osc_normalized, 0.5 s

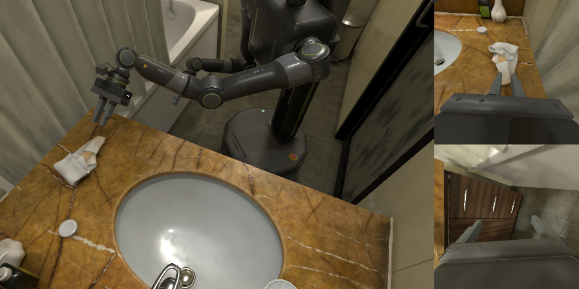R 493 -150 569, 67 47 -57, -19 -63 -75, 110. L 792 148 878, 63 52 -58, 64 -77 -1, 20. Camera 679 778 1527, -25 -53 -81, -93 37 4

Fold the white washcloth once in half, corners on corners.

[0.000, 0.000, 0.000, 0.000, 0.000, 0.000, -1.00, 0.293, 0.445, -0.136, 0.009, -0.018, 0.058, 0.64]
